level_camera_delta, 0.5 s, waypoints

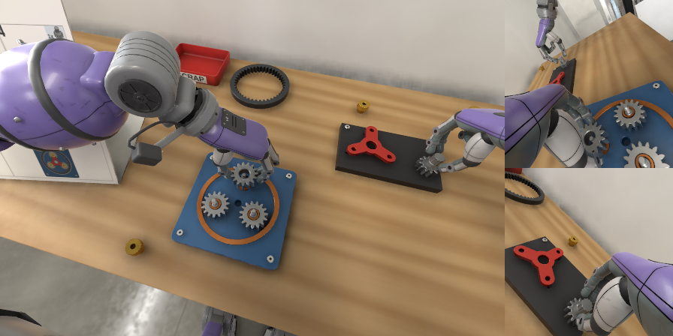R 347 356 231, 0 100 0, 1 0 100, 25, tips 15 27 124, 24 66 125, 6 67 125, -10 40 66. L -13 364 200, -1 100 -2, -100 -1 -4, 42, tips 13 -18 124, 24 -74 125, 6 -75 125, -10 -43 56. Base. Head 15 60. Camera 420, 0 86 50, 100 0 0

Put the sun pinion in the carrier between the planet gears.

R500503500500500500485t500506500i500492500m500490500r500500500 L500516500500500500485t502489499i499506499m499506499r500500500 B500500500
